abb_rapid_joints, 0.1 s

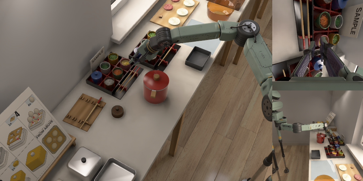R joints 51 101 -95 90 -96 55 -51, 914 -26 98, 54 12 -83, 83 5 55, 13. Torso joints 602. Base. Camera 335 884 1247, 32 -52 -79, -84 -54 1
MoveAbsJ [50.9,100.5,-94.6,90.0,-96.4,55.5,-50.7], vmax, fine, tool0;
g_MoveTo 13.0;
Set_torso [601.9];
Set_base [0.0,0.0,0.0];

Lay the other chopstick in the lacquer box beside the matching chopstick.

MoveAbsJ [43.7,99.8,-94.2,85.0,-94.3,57.0,-50.5], vmax, fine, tool0;
Set_base [0.1,0.0,0.0];
